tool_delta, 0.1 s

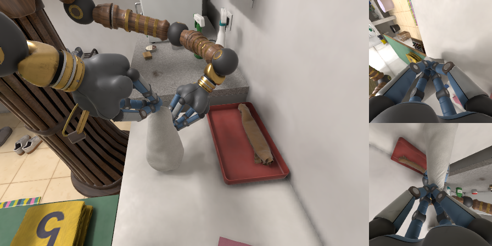R -94 277 326, 51 74 44, -21 -39 90, 1, tips 0 -9 181, 11 -1 184, -2 12 184, -9 0 183. L -72 461 408, -66 67 -34, 40 70 59, 1, tips 0 10 180, 11 2 182, 0 -10 183, -10 -1 184. Base. Camera 1419, -4 74 68, 100 5 0

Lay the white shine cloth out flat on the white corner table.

R499499501500501501499t500526483i457501473m501461474r540500474 L501500497500498497499t500476484i465498473m500538474r539501474 B500500500
